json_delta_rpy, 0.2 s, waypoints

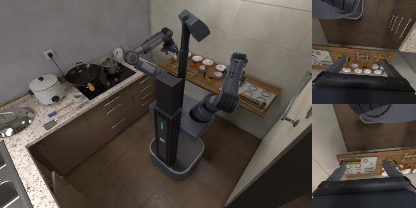R 237 -230 1068, 34 4 -94, -2 100 3, 110. L 228 285 1076, 35 0 -94, 0 100 0, 110. Base. Camera -749 -482 1782, 49 50 -72, 69 -73 -3

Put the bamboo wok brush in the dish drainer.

{"right": {"position": {"x": 2.3, "y": -0.4, "z": -0.6}}, "left": {"position": {"x": 2.3, "y": -0.4, "z": -0.4}, "rotation": {"roll": 0.0, "pitch": 0.1, "yaw": 0.0}}, "base": {"forward": 56.4, "left": -14.8, "turn_left": 0.0}}
